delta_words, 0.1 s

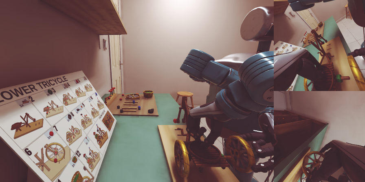R 281 252 291, -90 44 3, -3 2 -100, 60, tips 15 -6 124, 15 94 125, 6 45 64. L 177 229 307, 0 100 0, 49 1 -87, 0, tips 15 -37 124, 16 -56 125, 6 -44 74. Base. Camera 1121, 0 25 97, 100 1 0

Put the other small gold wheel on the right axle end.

R left 10 down 8 near 4 tipnear 1 tipleft 1 close 15t500514502i501485501m500500500 L down 5 near 1 tipaway 0 open 1t501500500i500500501m500500499 B500500500
